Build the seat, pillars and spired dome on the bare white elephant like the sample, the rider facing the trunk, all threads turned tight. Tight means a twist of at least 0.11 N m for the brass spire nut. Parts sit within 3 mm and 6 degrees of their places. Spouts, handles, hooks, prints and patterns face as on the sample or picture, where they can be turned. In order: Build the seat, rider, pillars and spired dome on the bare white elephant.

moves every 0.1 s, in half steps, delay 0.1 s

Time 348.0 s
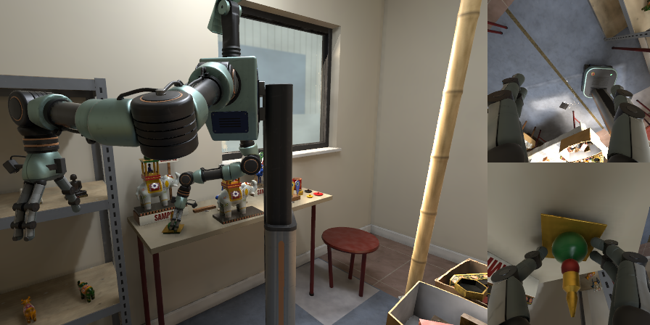C510 R410631561467594491526500403065t500458645i512541647m488541647e507559562 L394555388499600501506499600126t500575645i512426647m488426647e468506360

hold
Rt500505500i500495500m500495500
Rt500511500i500488500m500488500
Rt500504500i500497500m500497500
Rt500510498i500492499m500492499
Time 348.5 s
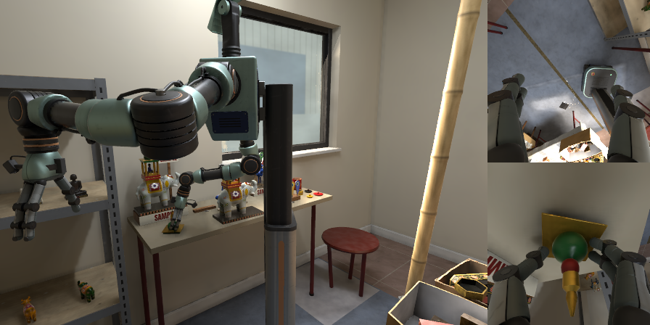C510 R410631561467594491526500403057t500463646i512537647m488536647e506559562 L394555388499600501506499600126t500575645i512426647m488426647e468506360

Rt500515497i500489498m500489498
Rt500516497i500487498m500487498
Rt500515497i500487498m500487498
Ri500487498
Rt500515496
hold
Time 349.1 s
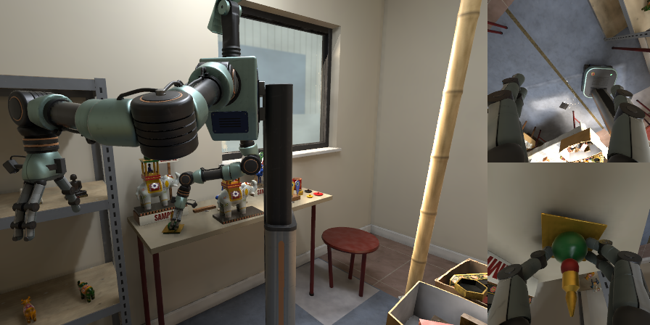C510 R410631561467594491526500403047t500468645i512533646m488532647e506559561 L394555388499600501506499600126t500575645i512426647m488426647e468506360

hold
R501482501500498500500
R501456501500494500500
R504424504501480499500
R507402507501466496500
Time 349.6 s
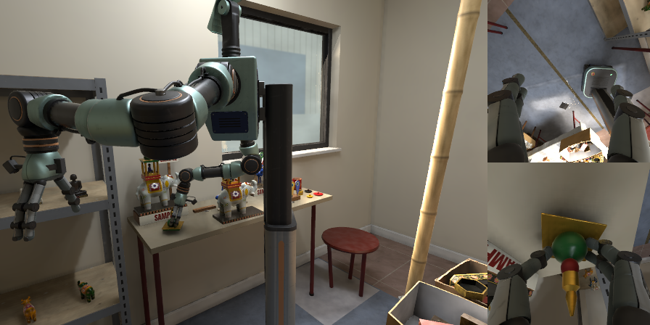C510 R410625561468594491528500404047t500468645i512533647m488532647e507558562 L394555388499600501506499600126t500575645i512426647m488426647e468506360

R508386511503454494500
R507382513501450496500
R507380513501448496500
R507382513500448497500
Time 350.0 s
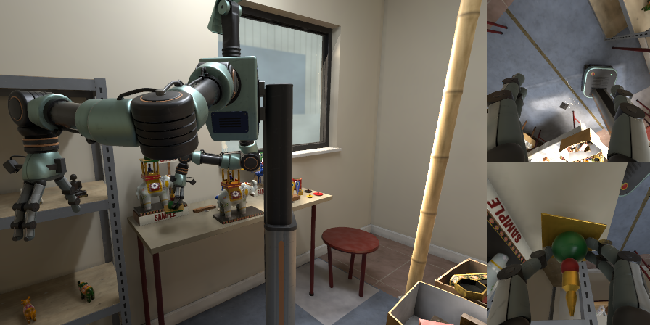C510 R412602562475595483557501418047t500468645i512533647m488532647e506556575 L394555388499600501506499600126t500575645i512426647m488426647e468506360

R507382513499448499500
R508380511497446500500
R510380513497448500500
R510384513496450501500
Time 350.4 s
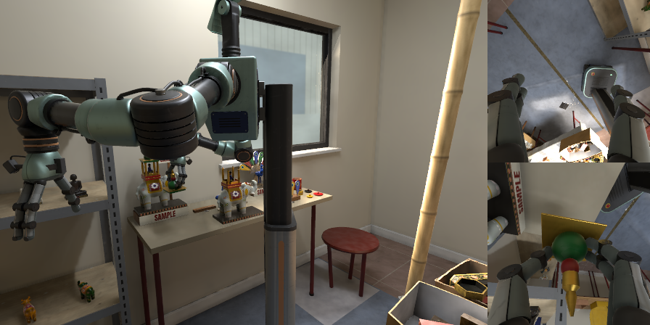C510 R413578564483595475583500444047t500468645i512533647m488532647e497548597 L394555388499600501506499600126t500575645i512426647m488426647e468506360

R508396511496454501500
R506412509494462503500
R504438504496474501500
R506460503496482501500
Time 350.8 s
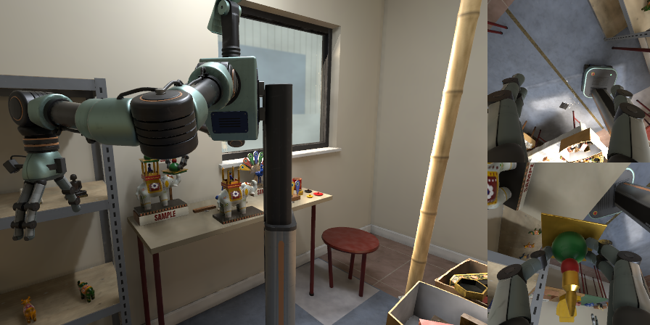C510 R414558566491595469596500471047t500468645i512533647m488532647e488531617 L394555388499600501506499600126t500575645i512426647m488426647e468505360

R504482501
hold
hold
hold
B499500493
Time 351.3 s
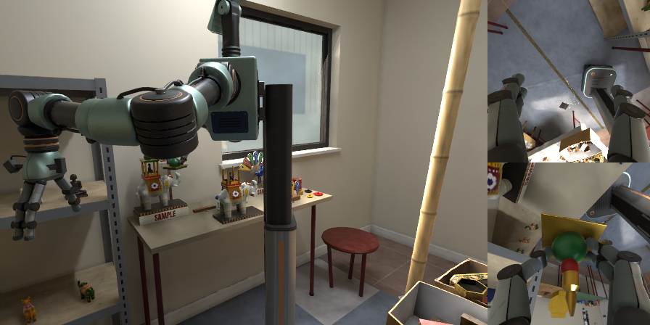C510 R415554567492594467597500476047t500468645i512533647m488532647e486525621 L394555388499600501506499600126t500575645i512426647m488426647e468505360

B496499480
R503500500 B493498464
B490497450
B488496440
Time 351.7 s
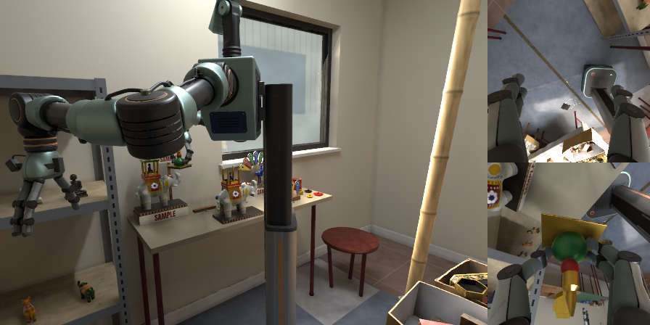C510 R421554572490594468595500470047t500468645i512533647m488532647e494525622 L388556396500600501513499599126t500575645i512426647m488426647e463505362

B486496431
B485496425
B484496421
B485496424
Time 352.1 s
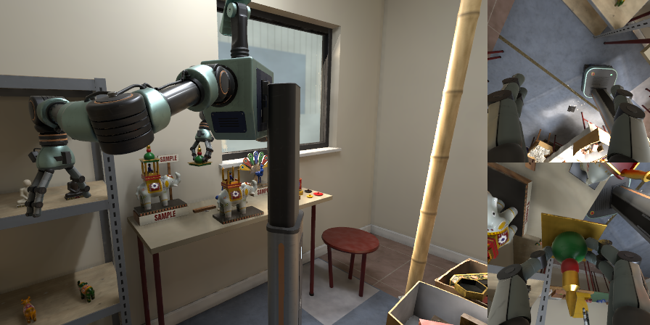C510 R445554588484594470587500451047t500468645i512533647m488532647e524525622 L378555422500600501532500595126t500575645i512426647m488426647e445505373

B485496427
B487497433
B489497443
B491498455
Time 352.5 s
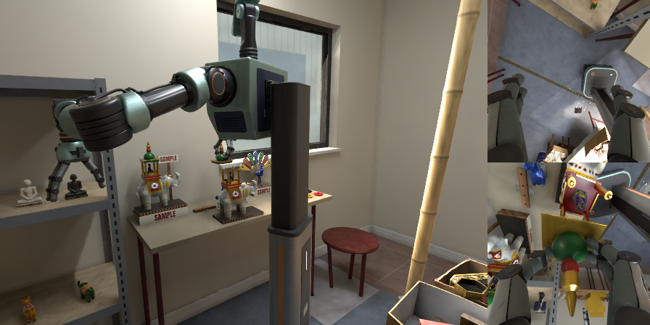C510 R471554599478594474576500435047t500468645i512533647m488532647e557525616 L372555449500600501551500586126t500575645i512426647m488426647e427506388

B494498470
B497499484
hold
hold
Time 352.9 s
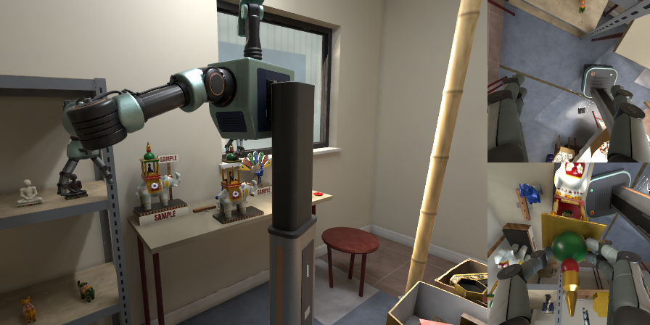C510 R482554601476594476571500429047t500468645i512533647m488532647e571525610 L371555460500600501557500582126t500575645i512426647m488426647e420506397

hold
hold
hold
R504514499
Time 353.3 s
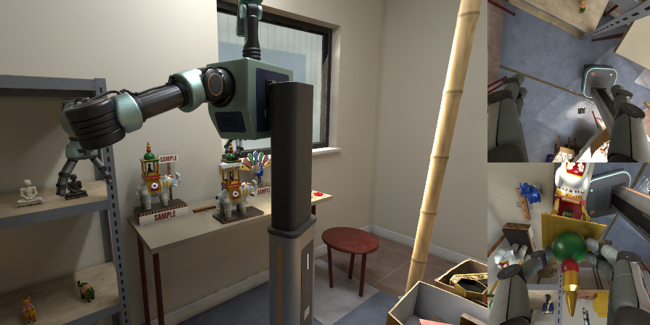C510 R481554601476594476571500429047t500468645i512533647m488532647e571525610 L371555460500600501557499582126t500575645i512426647m488426647e420505397

R504528501
R502532501
R502524499
R502514499
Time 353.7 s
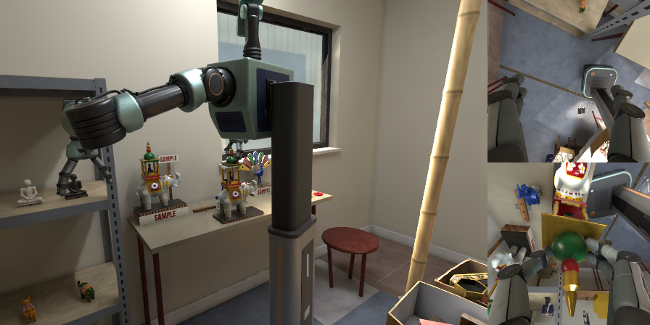C510 R481559601476594476571500429047t500468645i512533647m488532647e571528608 L371555460500600501557499582126t500575645i512426647m488426647e420505397

hold
hold
hold
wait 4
R497500495502496501500
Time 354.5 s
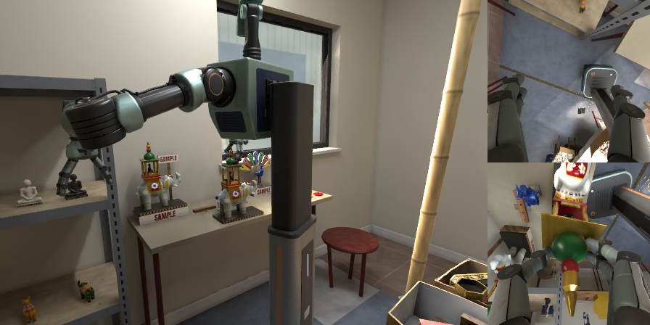C510 R481560601476594476571500429047t500468645i512533647m488532647e571529607 L371555460500600501557499582126t500575645i512426647m488426647e420505397

R491500494502492501500
R491500494
hold
hold
